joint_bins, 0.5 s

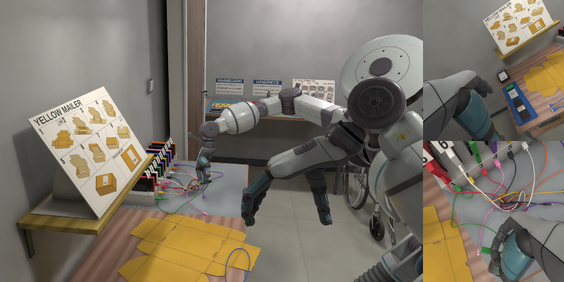R joints 125 67 -111 95 -69 67 -94, 688 -353 119, -25 80 -55, 31 -47 -83, 0, tips 23 50 134, 29 64 136, 9 56 78. L joints 25 83 51 130 92 -101 35, 458 449 479, 0 0 -100, -100 0 0, 119, tips 21 14 152, 30 -130 154, 6 -130 154. Torso joints 419. Base. Camera 566 998 825, 7 -94 -35, -100 -8 2

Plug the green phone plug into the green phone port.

113 123 140 63 189 144 95 1 128 127 129 129 127 127 128 128 129 128 128 128 128 128 128 128 255 128 128 128 128 128 128 128 128 128 127 128 128 128
